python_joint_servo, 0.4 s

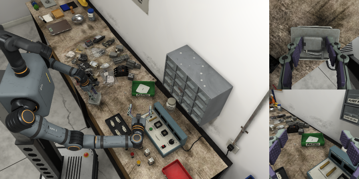R joints 35 -2 55 88 -81 90, 617 23 300, 13 99 -2, 99 -13 -1, 101. L joints -43 37 127 22 -61 14, 296 282 69, 31 -5 -95, -16 -99 0, 48. Torso joints 890. Camera 568 -803 1524, 1 61 -79, 100 -3 -1
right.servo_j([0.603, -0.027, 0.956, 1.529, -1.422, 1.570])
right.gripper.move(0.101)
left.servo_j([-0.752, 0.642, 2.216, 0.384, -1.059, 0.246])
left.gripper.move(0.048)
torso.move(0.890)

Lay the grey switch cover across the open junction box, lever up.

right.servo_j([0.602, -0.027, 0.959, 1.529, -1.423, 1.572])
left.servo_j([-0.752, 0.641, 2.210, 0.388, -1.055, 0.243])
left.gripper.move(0.065)
